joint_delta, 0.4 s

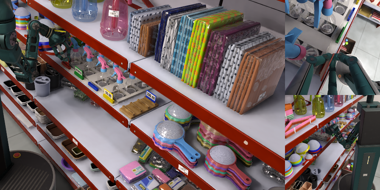R joints -95 26 129 -56 -106 165, 217 351 432, 57 -13 -81, -49 -84 -21, 2, tips 0 -11 153, 7 4 152, -7 4 151. Torso joints 588. Base. Camera 940 -1126 1315, -14 82 -56, 96 25 12

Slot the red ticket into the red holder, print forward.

R509491494512504507498t500507497i495498498m505498498 B500500500
